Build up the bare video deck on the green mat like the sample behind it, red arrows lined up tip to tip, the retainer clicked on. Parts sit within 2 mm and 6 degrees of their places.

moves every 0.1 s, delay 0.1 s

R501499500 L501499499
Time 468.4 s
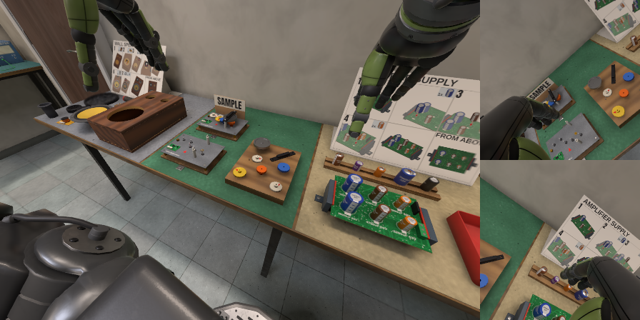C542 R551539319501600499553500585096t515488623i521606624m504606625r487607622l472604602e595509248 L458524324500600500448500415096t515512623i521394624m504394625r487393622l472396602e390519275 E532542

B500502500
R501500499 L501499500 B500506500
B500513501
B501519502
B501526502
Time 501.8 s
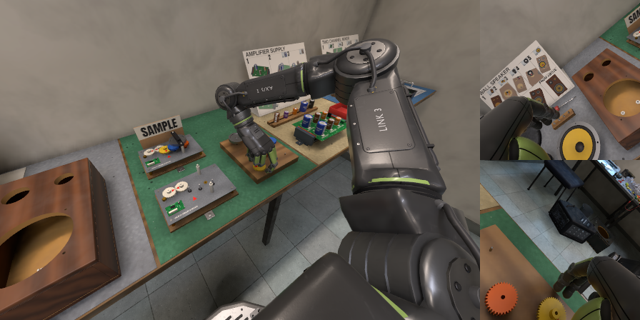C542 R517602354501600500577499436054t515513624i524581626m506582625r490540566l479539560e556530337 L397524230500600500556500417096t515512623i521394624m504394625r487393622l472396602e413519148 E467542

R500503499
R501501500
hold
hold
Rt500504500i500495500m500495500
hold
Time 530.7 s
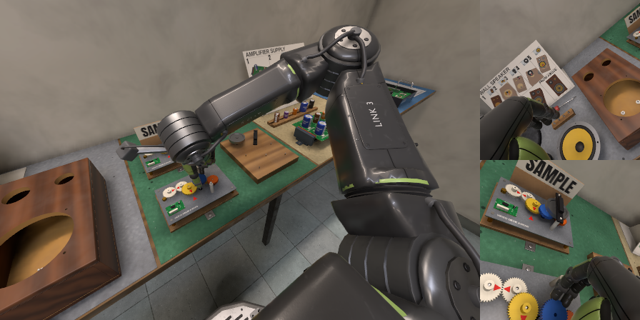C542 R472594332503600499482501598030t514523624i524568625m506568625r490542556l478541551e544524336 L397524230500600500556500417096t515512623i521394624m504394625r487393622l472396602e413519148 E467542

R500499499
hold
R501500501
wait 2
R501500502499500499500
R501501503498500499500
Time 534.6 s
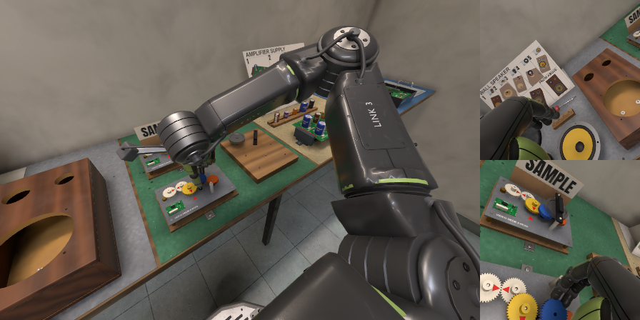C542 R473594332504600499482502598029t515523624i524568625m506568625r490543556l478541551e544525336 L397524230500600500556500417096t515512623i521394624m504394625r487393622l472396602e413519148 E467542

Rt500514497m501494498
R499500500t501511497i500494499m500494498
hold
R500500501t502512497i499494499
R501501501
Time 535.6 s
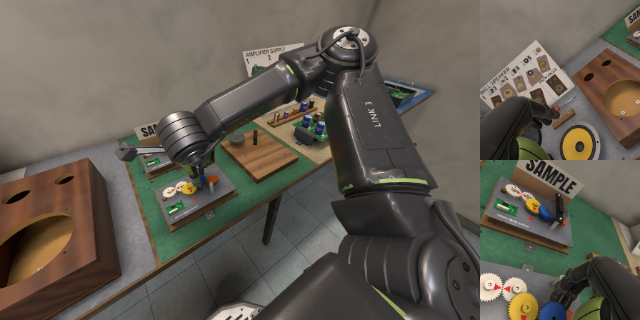C542 R472594332504600499482502598022t515527624i523564625m506564624r490543556l478541551e544525336 L397524230500600500556500417096t515512623i521394624m504394625r487393622l472396602e413519148 E467542

hold
R499499501t503513497m500496499
R499499501t503514496i499494498m500495499
R499500502
R500501502
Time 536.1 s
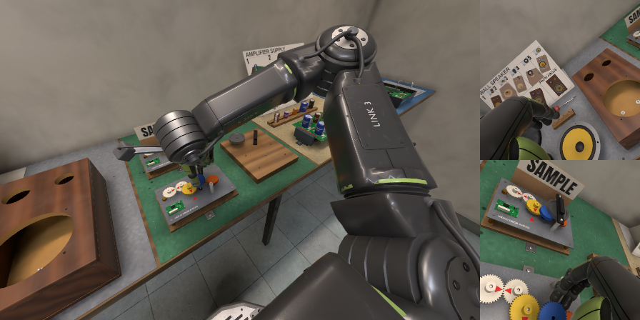C542 R471594332504600499482502598022t515527624i523564625m506564624r490543556l478541551e543525336 L397524230500600500556500417096t515512623i521394624m504394625r487393622l472396602e413519148 E467542

R501502501
R502502501
R502502501
R501501501
R501500502
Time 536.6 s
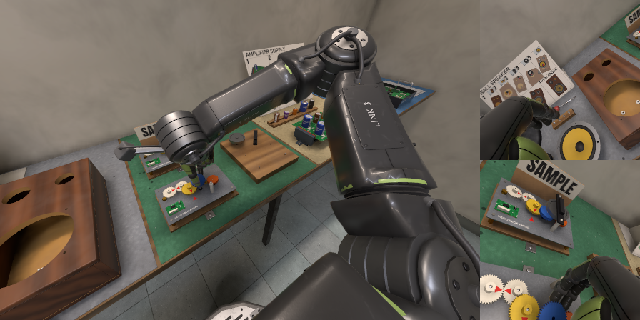C542 R472594332504600499482502598022t515526624i523564624m506563624r490543556l478541551e543525336 L397524230500600500556500417096t515512623i521394624m504394625r487393622l472396602e413519148 E467542

hold
R500500503
R501499503
Rt501514497i500494499m500495498
R501501501
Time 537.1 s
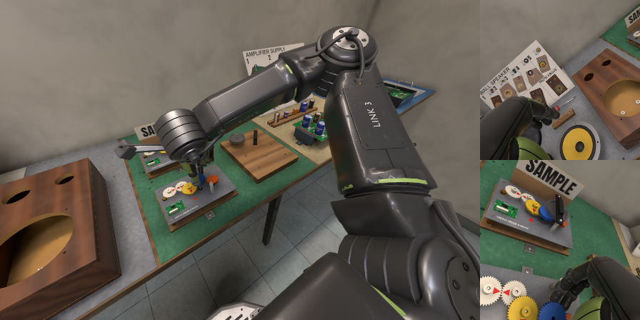C542 R472593333504600499482502598022t515527624i523564625m506563624r490543556l478541551e544525336 L397524230500600500556500417096t515512623i521394624m504394625r487393622l472396602e413519148 E467542

R500502500
hold
hold
R502501501
R503500501
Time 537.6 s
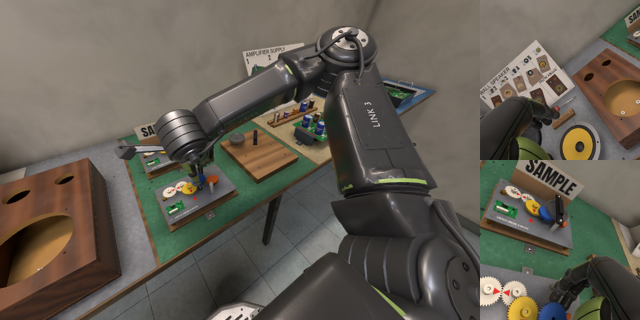C542 R472594333504600499482502598021t515527624i524563625m506563624r490543556l478541551e544525336 L397524230500600500556500417096t515512623i521394624m504394625r487393622l472396602e413519148 E467542

R502500501
R501499501
R502499501
R502500500
R502501500
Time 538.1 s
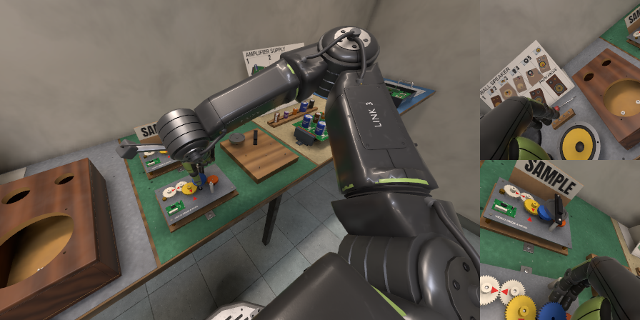C542 R472593333504600499482502598021t515527624i524563625m506563624r490543556l478541551e544525336 L397524230500600500556500417096t515512623i521394624m504394625r487393622l472396602e413519148 E467542

R501502500t503514496i498494498m500495499
hold
R500502501
hold
R501500500
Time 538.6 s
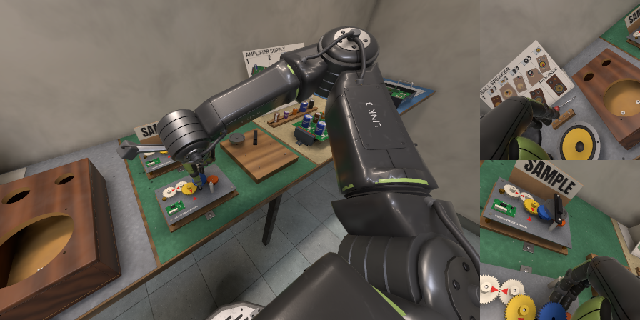C542 R472594333504600499482502598022t515526624i523563625m506563625r490543556l478541551e544525337 L397524230500600500556500417096t515512623i521394624m504394625r487393622l472396602e413519148 E467542

hold
hold
R501499499
hold
R501501501
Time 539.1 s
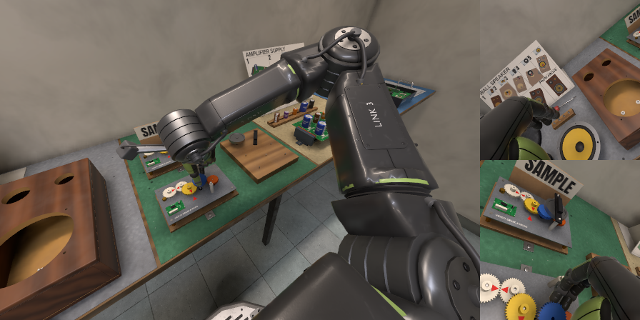C542 R473593332504600499482502598022t515526624i523563625m506563625r490543556l478541551e544525336 L397524230500600500556500417096t515512623i521394624m504394625r487393622l472396602e413519148 E467542

hold
R501502501
hold
hold
R501502502
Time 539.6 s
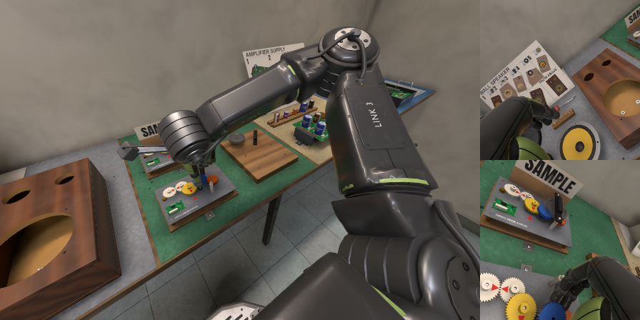C542 R473594332504600499482502598022t515526624i523563625m506563625r490543556l478541551e544525337 L397524230500600500556500417096t515512623i521394624m504394625r487393622l472396602e413519148 E467542

hold
hold
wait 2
R500501501
R501500500
hold
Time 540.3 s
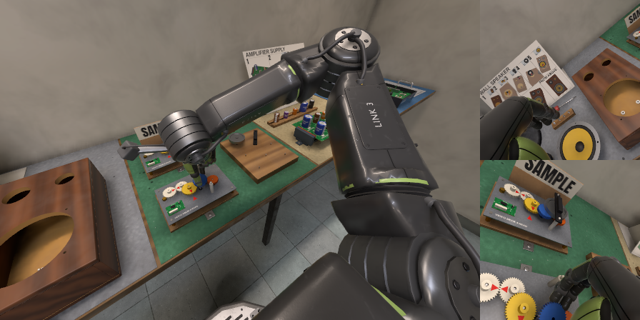C542 R473594332504600499482502598022t515526624i523563625m506563625r490543556l478541551e544525337 L397524230500600500556500417096t515512623i521394624m504394625r487393622l472396602e413519148 E467542

R501501501
hold
R501502501
hold
R500501500
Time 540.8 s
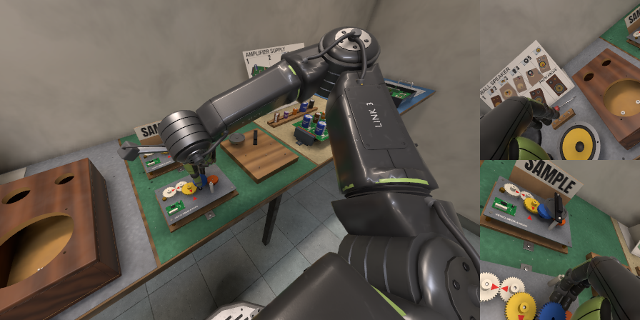C542 R473594332504600499482502598022t515526624i523563625m506563625r490543556l478541551e545525337 L397524230500600500556500417096t515512623i521394624m504394625r487393622l472396602e413519148 E467542

R499500500
R500501500
hold
R501502501
hold
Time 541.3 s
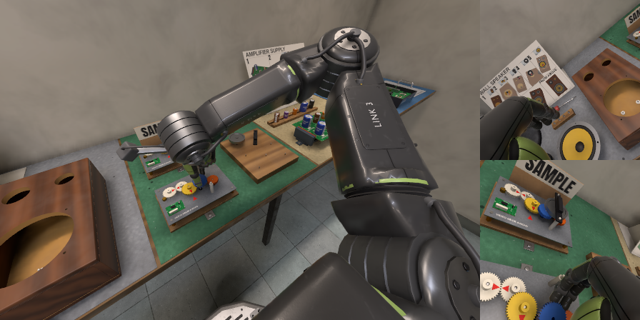C542 R473594332504600499482502598022t515526624i523563625m506563625r490543556l478541551e544525337 L397524230500600500556500417096t515512623i521394624m504394625r487393622l472396602e413519148 E467542

R500502500
R499501499
R500501500
hold
hold
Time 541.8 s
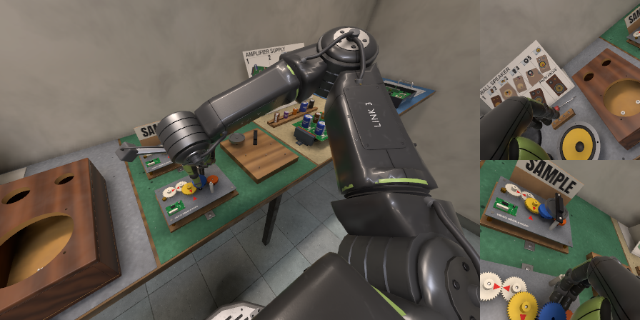C542 R473594332504600499482502598022t515526624i523563625m506563625r490543556l478541551e544525337 L397524230500600500556500417096t515512623i521394624m504394625r487393622l472396602e413519148 E467542

R501502501
hold
R500502501
R498501500
R499501500
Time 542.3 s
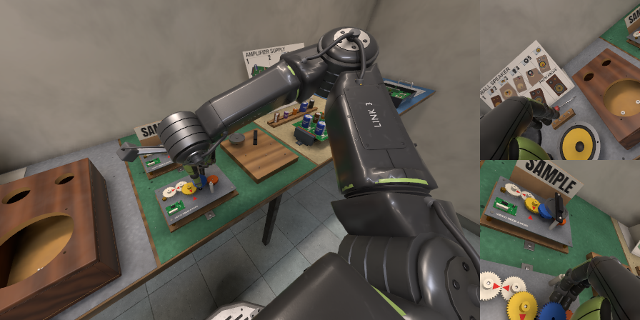C542 R473594332504600499482502598022t515526624i523563625m506563625r490543556l478541551e544525337 L397524230500600500556500417096t515512623i521394624m504394625r487393622l472396602e413519148 E467542

hold
hold
R501502501
hold
R499501500
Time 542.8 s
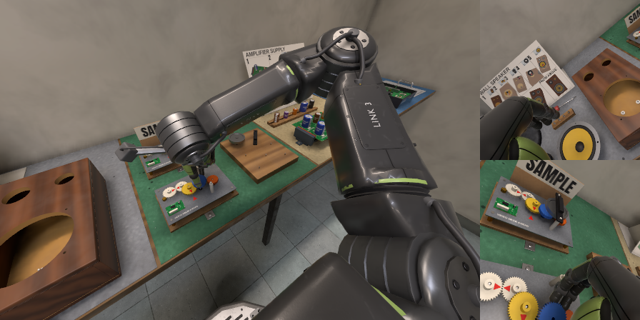C542 R473594332504600499482502598022t515526624i523563625m506563625r490543556l478541551e544525337 L397524230500600500556500417096t515512623i521394624m504394625r487393622l472396602e413519148 E467542

R498500501
R499501501
R500502501
R501502501
R501503501
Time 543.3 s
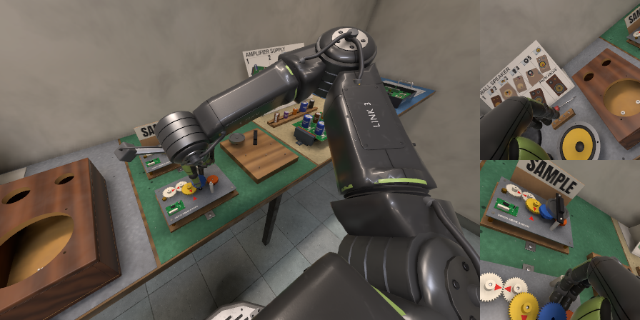C542 R472594332504600499482502598022t515526624i523563625m506563625r490543556l478541551e543525337 L397524230500600500556500417096t515512623i521394624m504394625r487393622l472396602e413519148 E467542

R500502501
R498501501
R499500501
R501501501
Rt504515496i500495499m500496499
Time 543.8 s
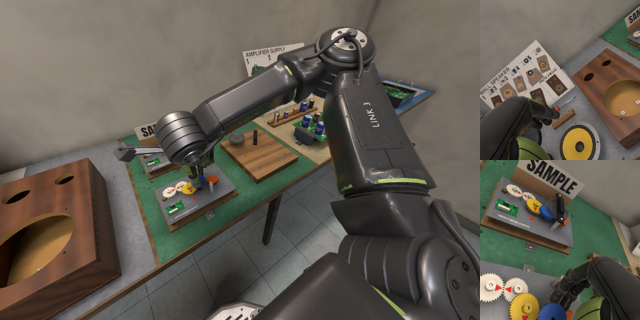C542 R472594332504600499482502598022t515526624i523563625m506563624r490543556l478541551e543525337 L397524230500600500556500417096t515512623i521394624m504394625r487393622l472396602e413519148 E467542

R501502501
hold
R499502501
R498501503
R497501503
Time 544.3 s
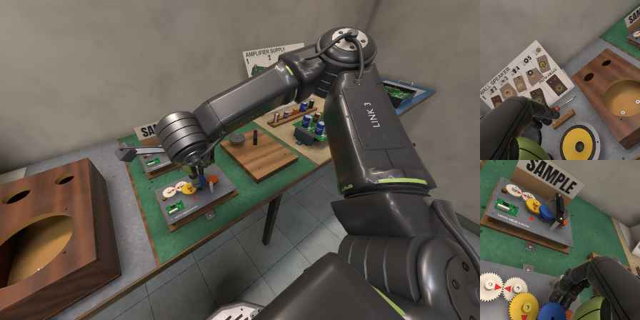C542 R472594332504600499482502598022t516526624i524563625m506562625r490543556l478541551e543525337 L397524230500600500556500417096t515512623i521394624m504394625r487393622l472396602e413519148 E467542

Rt500514496m500495498
R499500503
R501500502
hold
R502501501
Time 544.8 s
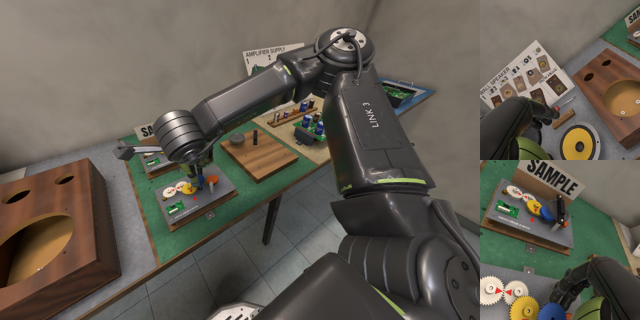C542 R471594332504600499482502598022t515526624i524563625m506562624r490543556l478541551e543525337 L397524230500600500556500417096t515512623i521394624m504394625r487393622l472396602e413519148 E467542

R501502501
hold
Rt502515497
R501500503
hold
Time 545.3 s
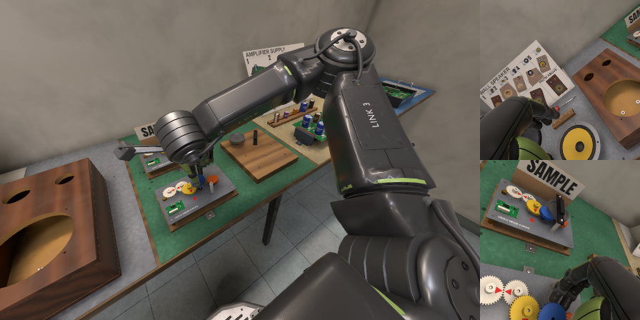C542 R471594332504600499482502598022t515526624i524563625m506562624r490543556l478541551e543526337 L397524230500600500556500417096t515512623i521394624m504394625r487393622l472396602e413519148 E467542

R501500503
R501499504
R501500503
R500501499
R500501498
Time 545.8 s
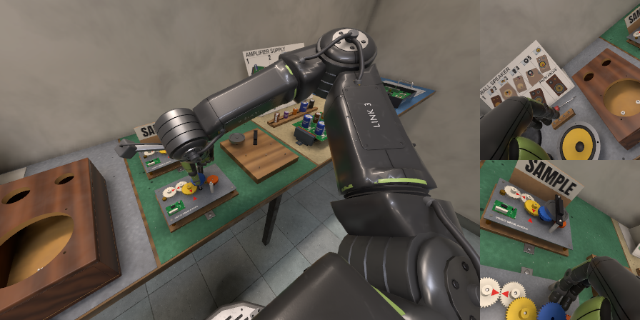C542 R472594333504600499482502598021t515526625i524563625m506562624r490543556l478541551e543526337 L397524230500600500556500417096t515512623i521394624m504394625r487393622l472396602e413519148 E467542

R501501499t501513496
R501502500
R501502500
R501502500
hold
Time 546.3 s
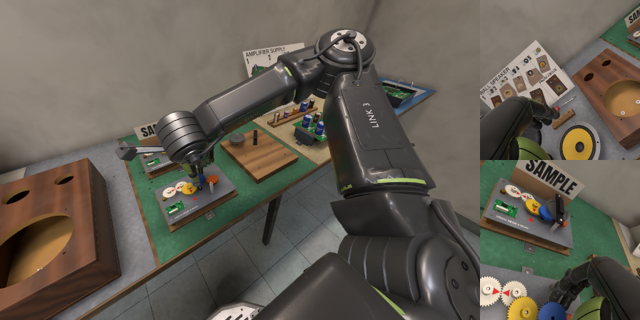C542 R472594333504600499482502598021t515527624i524564625m506563624r490543556l478541551e543526337 L397524230500600500556500417096t515512623i521394624m504394625r487393622l472396602e413519148 E467542

R500502499500500500500
R500502500
R501502500500500500500
R501502500501500500500
hold
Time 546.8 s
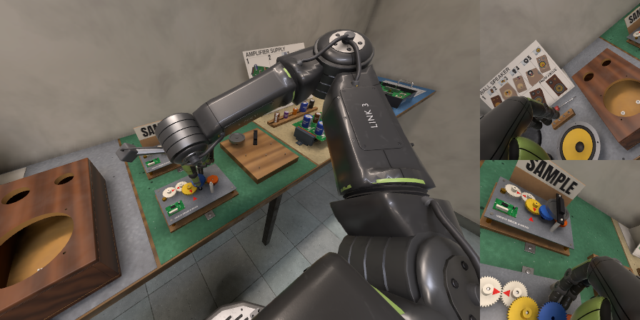C542 R472595333504600500482501598022t515527624i524564625m506563624r490543556l478541551e543526337 L397524230500600500556500417096t515512623i521394624m504394625r487393622l472396602e413519148 E467542

R501503500
R501502500
hold
hold
hold
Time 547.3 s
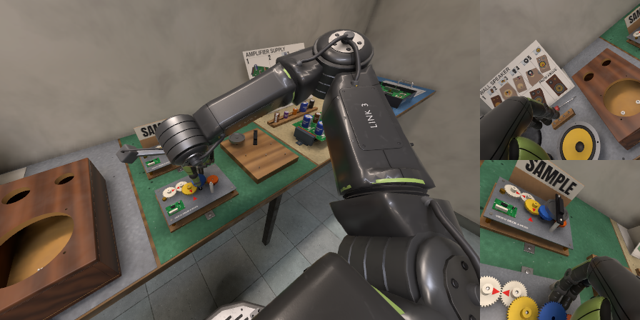C542 R472595333504600501482500598022t515527624i524564625m506563624r490543556l478541551e543526337 L397524230500600500556500417096t515512623i521394624m504394625r487393622l472396602e413519148 E467542

R501500500
R501500501
R500500500
R501498499
R502499499
R501500500t503513497i498493498
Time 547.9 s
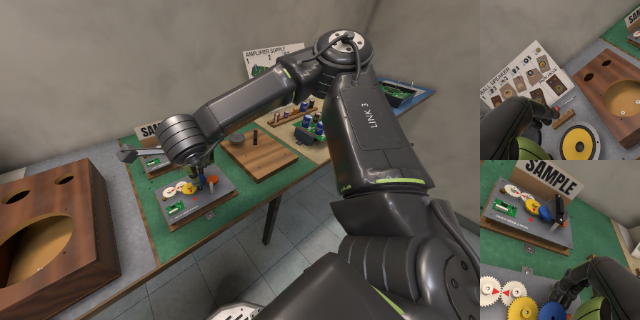C542 R472595333504600500482500598022t515527624i524564625m506563624r490543556l478541551e543526337 L397524230500600500556500417096t515512623i521394624m504394625r487393622l472396602e413519148 E467542

R500502500
R500502500
R500502500
R500503501
hold
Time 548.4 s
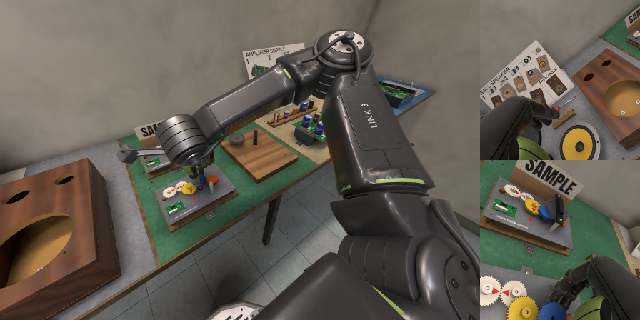C542 R472595333504600501482500598022t515527624i523564625m506563624r490543556l478541551e543526337 L397524230500600500556500417096t515512623i521394624m504394625r487393622l472396602e413519148 E467542

R501502500
hold
hold
hold
R500500501
hold
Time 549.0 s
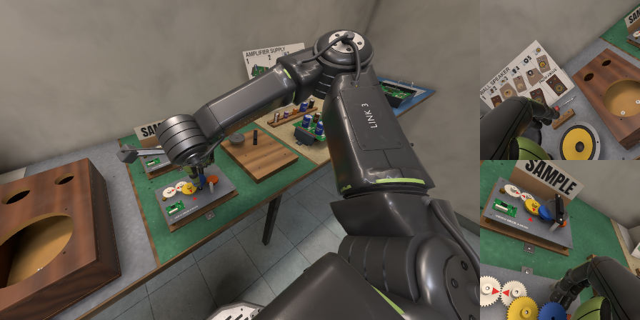C542 R472595333504600500482500598022t515526624i523564625m506563624r490543556l478541551e543526337 L397524230500600500556500417096t515512623i521394624m504394625r487393622l472396602e413519148 E467542

hold
R501500500
hold
R500500501
hold
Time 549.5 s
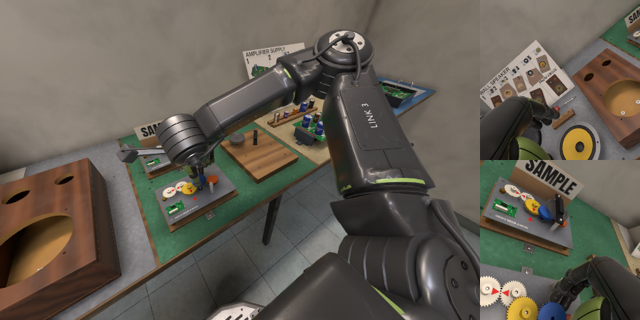C542 R472595333504600500482500598022t516526624i523563625m506563624r490543556l478541551e543526337 L397524230500600500556500417096t515512623i521394624m504394625r487393622l472396602e413519148 E467542

hold
hold
Rt501511498i500495499m500496499
Rt501509498i500496499
Rt501508498m500497499
Rt501507498i499497499m500498499
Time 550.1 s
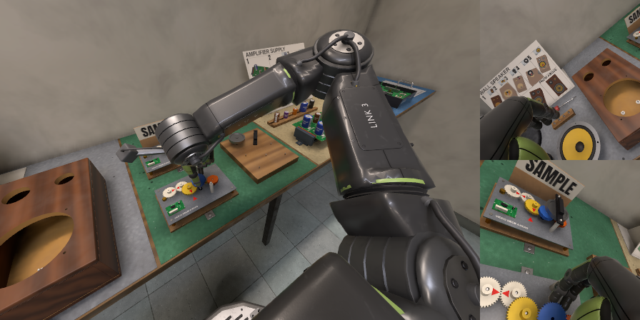C542 R472595333504600500482500598022t515526624i524563625m506563624r490543556l478541551e543526337 L397524230500600500556500417096t515512623i521394624m504394625r487393622l472396602e413519148 E467542

Rt501506498i499498499r500500501
Rl500500501
Rt501508498i500496499m500497499
R501500500t501512498i500494499m500495499
R501501499498500500500t501513497i499494498
R501502499497500499500t501513497i499493498m499494498r500500499
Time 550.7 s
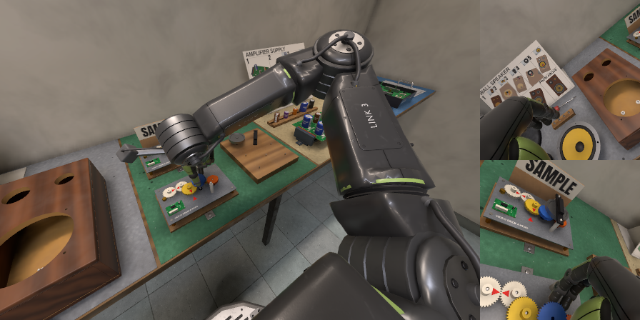C542 R472595333504600499482501598022t515527624i524564625m506563625r490543557l478542552e543526337 L397524230500600500556500417096t515512623i521394624m504394625r487393622l472396602e413519148 E467542

R501502498497500499500t501511497i499494498l500500499
R501501498497500499500t501505499i500497499m500497499
R501501498496500499500t500499500i500500501m501500500r500500501l500500501
R501501497i499500500r500500501l500500501
R501501497497500500500i500499500
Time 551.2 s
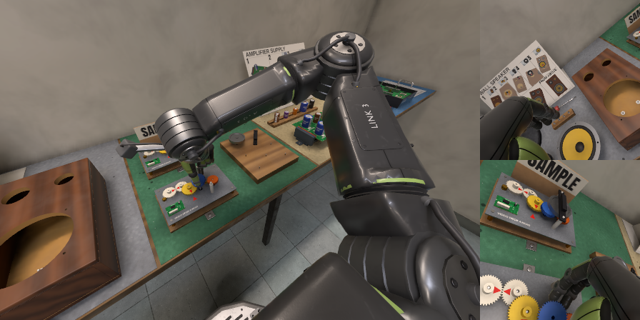C542 R472595333506600495483506598024t515527624i524566626m506565625r490543557l478541552e543527337 L397524230500600500556500417096t515512623i521394624m504394625r487393622l472396602e413519148 E467542

Rt500498500i500500499m500499500
R501502497498500499500t500499500m500499500
R501502497498500499500
R501501498
Ri499497499
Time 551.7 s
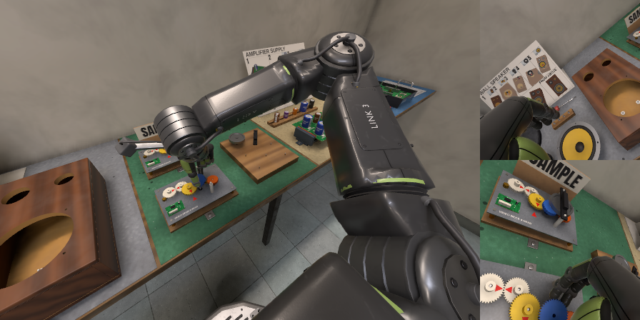C542 R472595332506600492483509598027t515526624i525568625m507568625r490543557l478541552e544527337 L397524230500600500556500417096t515512623i521394624m504394625r487393622l472396602e413519148 E467542

Ri499497500m500496499
hold
Ri499497500m500496499
Ri499496499m500495499
hold
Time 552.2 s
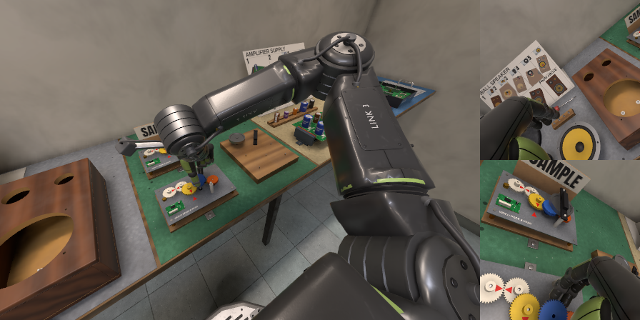C542 R472595332506600492483508598026t515526624i524567625m507567625r490543557l478541552e544527337 L397524230500600500556500417096t515512623i521394624m504394625r487393622l472396602e413519148 E467542

hold
R502502497
Rt500498500i500499499m500498499
hold
Rm500498500
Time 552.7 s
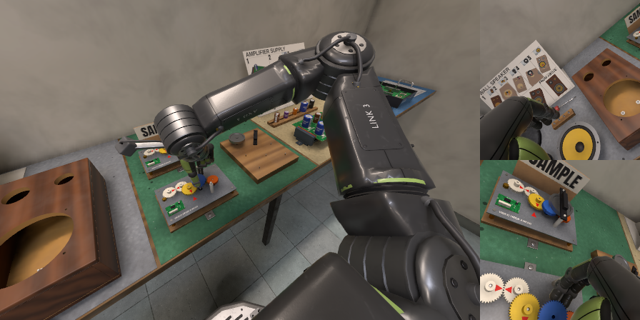C542 R472595332506600493483508598028t515524624i524567625m507567624r490543557l478541552e544527337 L397524230500600500556500417096t515512623i521394624m504394625r487393622l472396602e413519148 E467542

R501502497i499499500
R501502496t500498500i499501500m500499500
Rm500499500
Rm500499500
R502502497i500499500
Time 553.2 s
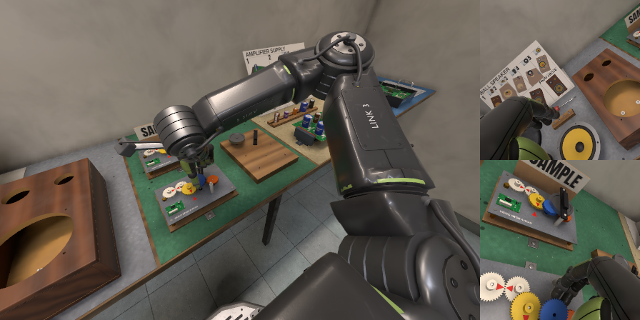C542 R472595332506600492483508598032t515522624i524570625m506570625r490543557l478541552e544527337 L397524230500600500556500417096t515512623i521394624m504394625r487393622l472396602e413519148 E467542

R502503497t500498500i500502500m500501500r500499504l500500501
R501503497500499500500t500499500i500503500m500501500l501498503
R501503497501499500500m500501500l501499503
R501503498501500500500i499501501r500500502l501498504
R501503499501500500500i499499501r500500502l501498503
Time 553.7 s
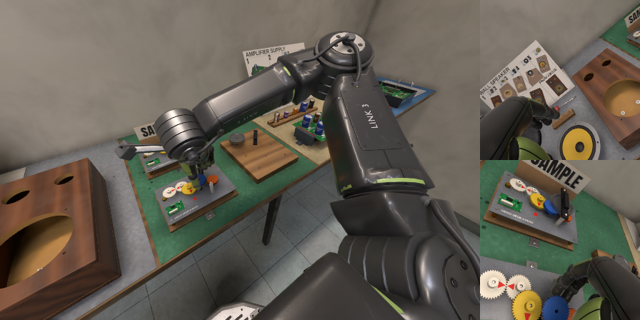C542 R472595331506600494482507598039t515521624i524575625m506575625r490542561l478540555e543527337 L397524230500600500556500417096t515512623i521394624m504394625r487393622l472396602e413519148 E467542

R501504499502500501500l501499503
R501504499503500501500m500496500r500500502
R501504499502500500500i500497499
R501503499502500500500m500495499r499500502l500500501
R501503499i500497499l500500501
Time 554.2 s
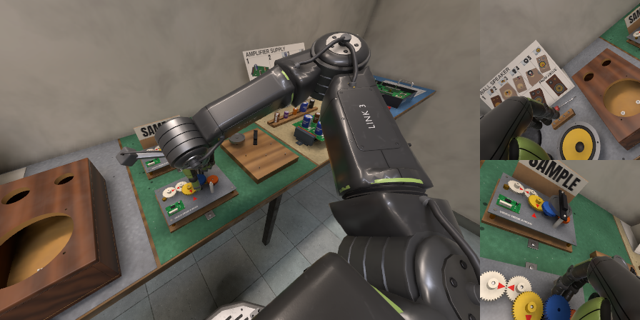C542 R472597332504600499483501598038t515521624i524574626m506575626r490542564l479539558e542527337 L397524230500600500556500417096t515512623i521394624m504394625r487393622l472396602e413519148 E467542

R501502499501500500500i500497500m500495499r500499501l500500501
R501502499m500495499r500499501
Ri500497499m500494499
hold
Ri499497499
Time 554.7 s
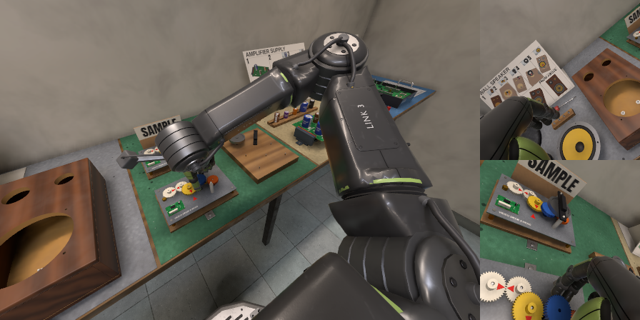C542 R472597332504600501483500598037t515521624i524573625m506573625r490541566l479539559e541527337 L397524230500600500556500417096t515512623i521394624m504394625r487393622l472396602e413519148 E467542

Ri499497500
hold
Rt500502500i500499500m500497499
R501501499t501507499i500498500m500496499r500500499l500501499
Rt501512498i500495499m500494498r500500497l501500497
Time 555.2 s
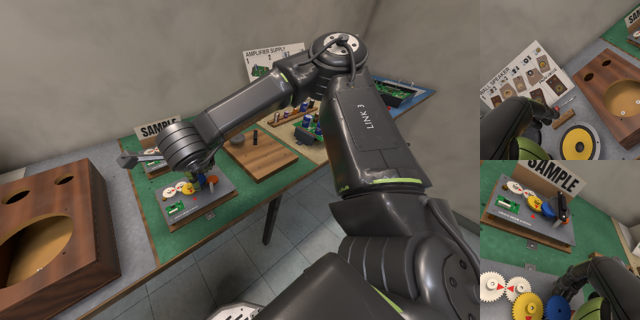C542 R472597332504600501483500598035t515523624i524573625m506573625r490541565l479539559e541527337 L397524230500600500556500417096t515512623i521394624m504394625r487393622l472396602e413519148 E467542

Rt501511498m500493499l501500497
Rt500507499r500500497l501500497
R501501500t501509498i499494499m500492498r500500497l501500497
R501501501
R500501501r500501497l500500498
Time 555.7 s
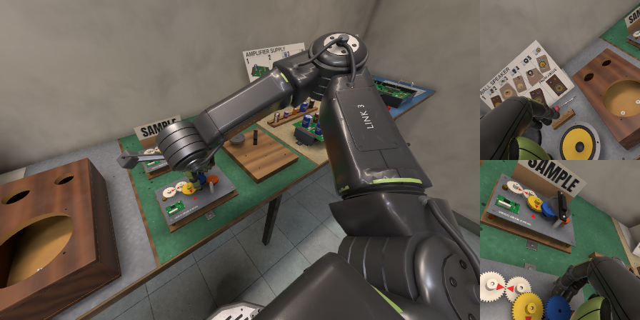C542 R472597332505600501482500598030t516527624i524571625m506573625r490540561l479539554e542527337 L397524230500600500556500417096t515512623i521394624m504394625r487393622l472396602e413519148 E467542

R500500502t500510497l500501498
Rr500501497
R501500502t500508498i499497499m500494499l500501498
R501500502t500506499i499498500m500496499r500501498
Rl500501499
